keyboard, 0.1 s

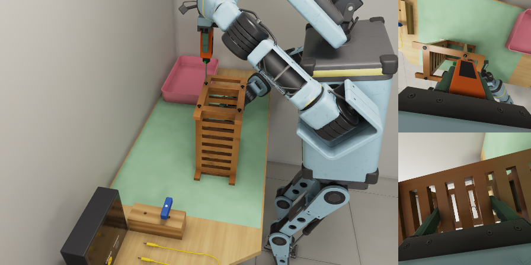R 100 806 1086, -61 0 -79, 0 100 0, 102. L 28 498 1098, -1 100 -2, 21 2 98, 42. Base. Camera 992, 0 64 77, 100 0 0

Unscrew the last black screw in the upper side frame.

R> x35 L> x10
